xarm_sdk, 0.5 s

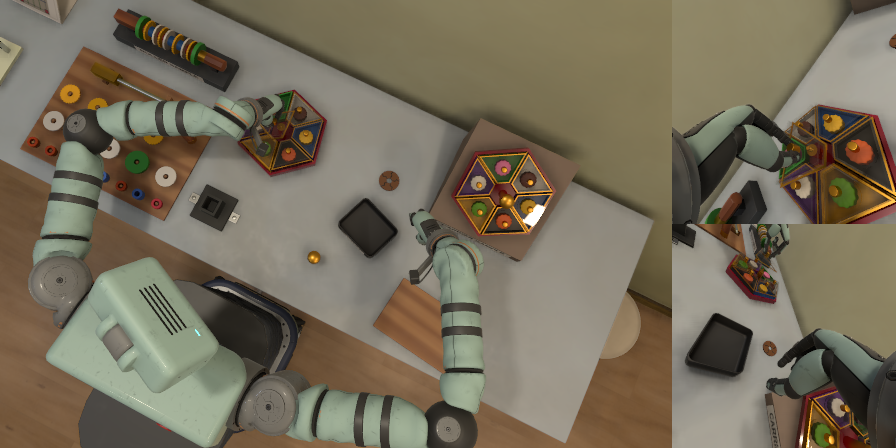R 543 -328 152, 0 1 -100, 70 72 0, 10, tips 12 23 104, 13 56 105, 5 36 62. L 628 78 126, -2 0 -100, -98 19 2, 2, tips 13 -27 104, 14 -47 106, 5 -37 54. Base. Camera 302 -224 1279, 15 5 -99, 46 -89 2
right.set_servo_cartesian([542.7, -327.7, 152.3, 179.9, -0.4, 135.7])
right.set_gripper_position(109)
right.move_thumb(12.4, 23.1, 104.4)
right.move_index(13.2, 55.9, 104.9)
right.move_middle(4.8, 36.2, 62.3)
left.set_servo_cartesian([628.0, 77.9, 125.9, 179.1, -0.3, -100.9])
left.set_gripper_position(25)
left.move_thumb(13.1, -27.4, 104.5)
left.move_index(14.4, -47.3, 105.6)
left.move_middle(5.3, -37.4, 53.6)
base.move(0.0, 0.0, 0.0)

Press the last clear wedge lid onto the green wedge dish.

right.set_servo_cartesian([542.6, -327.8, 152.2, 179.9, -0.5, 135.7])
right.set_gripper_position(112)
right.move_thumb(12.5, 22.9, 104.5)
right.move_index(13.1, 55.7, 104.9)
right.move_middle(4.7, 36.3, 62.5)
left.set_servo_cartesian([686.8, 112.6, 85.0, 179.8, 0.0, -92.5])
left.set_gripper_position(0)
left.move_thumb(14.1, -39.6, 100.6)
left.move_index(15.9, -35.0, 100.6)
left.move_middle(5.2, -38.3, 52.9)
base.move(-0.1, 0.1, 0.0)
